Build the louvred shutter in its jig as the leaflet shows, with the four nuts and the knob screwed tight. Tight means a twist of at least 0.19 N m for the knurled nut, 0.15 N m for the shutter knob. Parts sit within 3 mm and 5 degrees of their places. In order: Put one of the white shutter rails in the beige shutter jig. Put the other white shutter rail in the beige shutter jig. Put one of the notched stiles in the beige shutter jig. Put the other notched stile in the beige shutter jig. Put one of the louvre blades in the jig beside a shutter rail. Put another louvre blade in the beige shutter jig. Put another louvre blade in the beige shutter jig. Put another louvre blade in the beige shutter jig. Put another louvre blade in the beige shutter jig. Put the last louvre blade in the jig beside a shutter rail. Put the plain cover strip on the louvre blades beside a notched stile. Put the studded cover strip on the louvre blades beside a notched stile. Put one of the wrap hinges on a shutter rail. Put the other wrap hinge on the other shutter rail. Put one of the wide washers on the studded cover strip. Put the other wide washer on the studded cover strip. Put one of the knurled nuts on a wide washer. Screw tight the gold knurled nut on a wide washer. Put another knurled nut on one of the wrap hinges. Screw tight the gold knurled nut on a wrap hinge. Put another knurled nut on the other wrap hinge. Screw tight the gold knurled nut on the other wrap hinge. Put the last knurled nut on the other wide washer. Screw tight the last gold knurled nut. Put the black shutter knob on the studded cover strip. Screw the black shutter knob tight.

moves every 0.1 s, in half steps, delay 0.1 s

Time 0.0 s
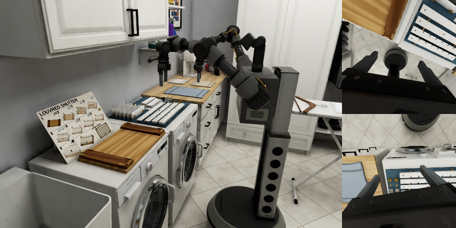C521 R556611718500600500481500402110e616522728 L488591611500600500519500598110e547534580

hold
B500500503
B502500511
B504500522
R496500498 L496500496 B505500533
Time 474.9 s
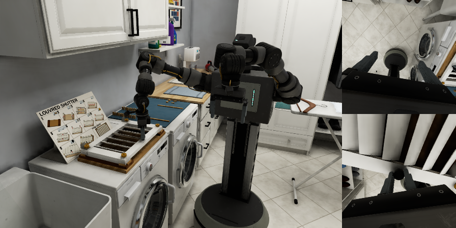C521 R461652547500600500500500600027e463556602 L557591466500600500412500547110e604534513

R500500502498620500500
R500500502498620500500
R500500502498622500500
R500500502498620500500e500500502
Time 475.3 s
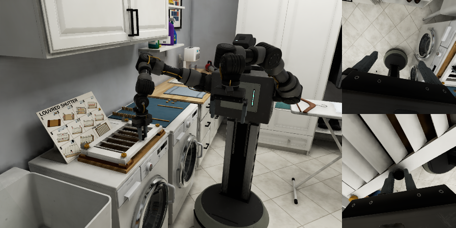C521 R461652547500600500575500566027e462558603 L557591466500600500412500547110e604534513

R500500502500618500500e502494498
R500500502500620500500
R500500502500620500500
R500500502500612500500
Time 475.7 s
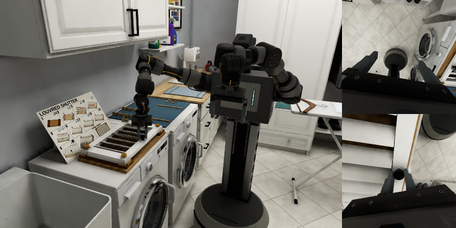C521 R461653547500600500599500488027e462558603 L557591466500600500412500547110e604534513

R500500502500572500500
R500500502500530500500
hold
hold
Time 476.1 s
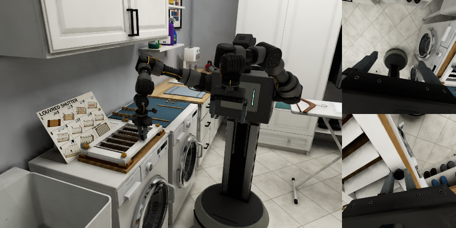C521 R461653547500600500579500439027e462559603 L557591466500600500412500547110e604534513

R500500502500528500500
R500500502500552500500
R500500502500544500500
hold
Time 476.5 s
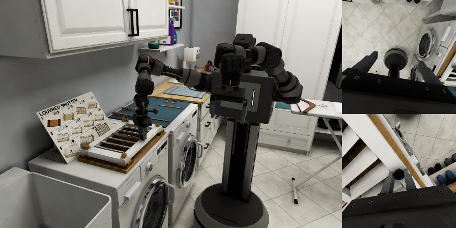C521 R461653547500600500566500425027e461560604 L557591466500600500412500547110e604534513

hold
hold
R500500502500460500515
R500500502500420500507
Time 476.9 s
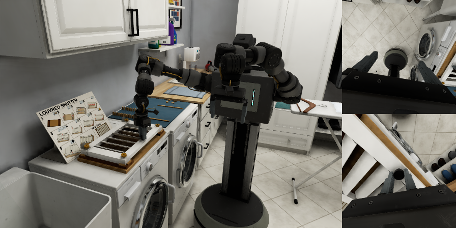C521 R461653547500600500560500420027e461560604 L557591466500600500412500547110e604534513

R500500502500398500500
R500498500500394500500
R502498498500394500500
R502498498500396500500
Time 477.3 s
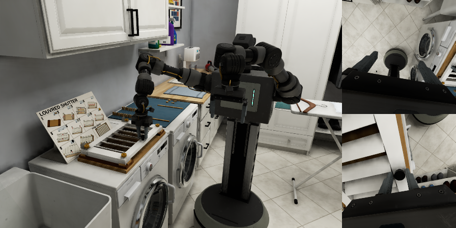C521 R461653547500600500596500471034e462557603 L557591466500600500412500547110e604534513

R502500500500398500500
R500500500500410500481
R500500500500482500500
R500498500500560500500
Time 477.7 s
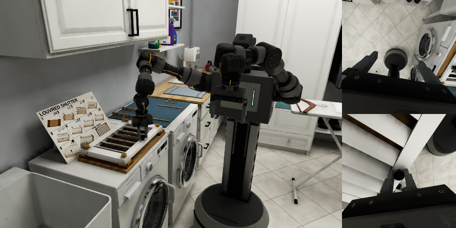C521 R461653547500600500592500540027e464554602 L557591466500600500412500547110e604534513

R500498500500604500500
R500498500500614500500
R500498500500616500500e491518509
R500498500500610500500
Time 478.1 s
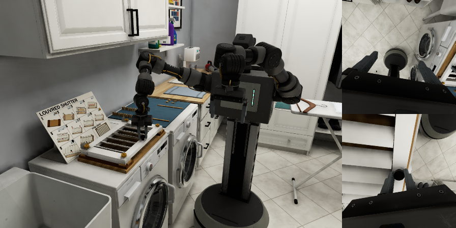C521 R461653547500600500599500486027e463556602 L557591466500600500412500547110e604534513

R500500500500572500500
R500500500500532500500
hold
hold
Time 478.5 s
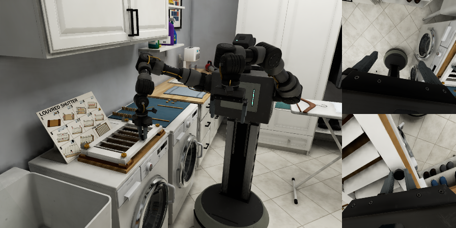C521 R461653547500600500580500439027e462558603 L557591466500600500412500547110e604534513

R500500500500502500514
R500500500500502500507
hold
hold
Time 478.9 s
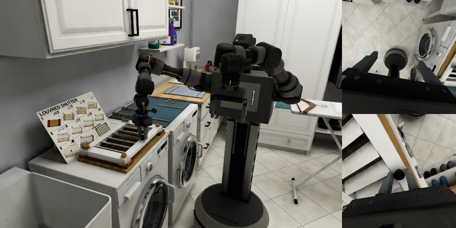C521 R461653547500600500579500439036e462558603 L557591466500600500412500547110e604534513

R500496500
R500476500
R504456498
R521458492
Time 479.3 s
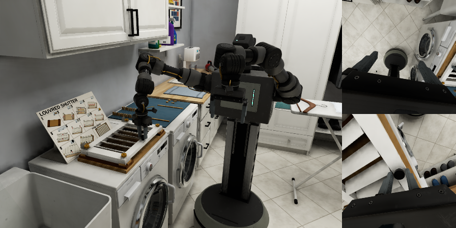C521 R461651547500600500579500438034e462557604 L557591466500600500412500547110e604534513

R542474485
R557488478
R557494476
R538498486
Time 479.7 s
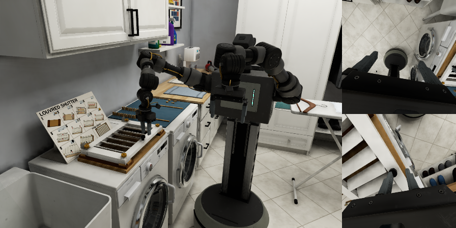C521 R468645544500600500579500438034e465553601 L557591466500600500412500547110e604534513

R515500496
hold
hold
hold
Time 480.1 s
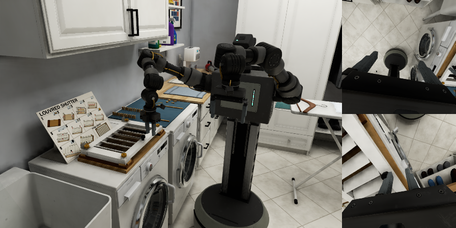C521 R472645542500600500579500438034e466552599 L557591466500600500412500547110e604534513

B502500500
B507500501
B514500501
B522500502
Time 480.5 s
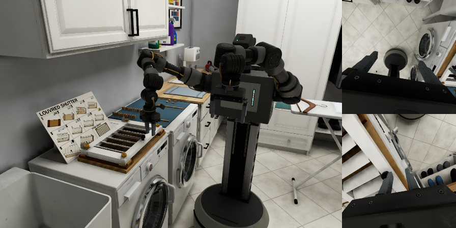C521 R472644542500600500579500438034e465552598 L557590465500600500412500547110e604534512

B529500503
B536500504
B543500505
B550500505
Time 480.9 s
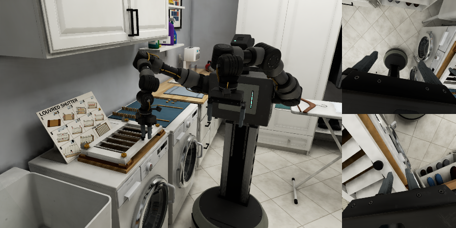C521 R467645531500600500579500439034e460552587 L552590455500600500412500547110e599534502

B556500505
R498502496 B560500505
B565501506
B569501506
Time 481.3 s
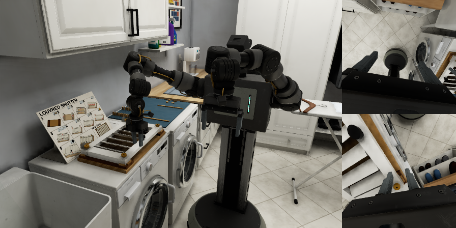C521 R457645509500600500580500440034e450552566 L543591434500600500411500546110e590534482

B571501505
B573500504
B575500505
B576501506
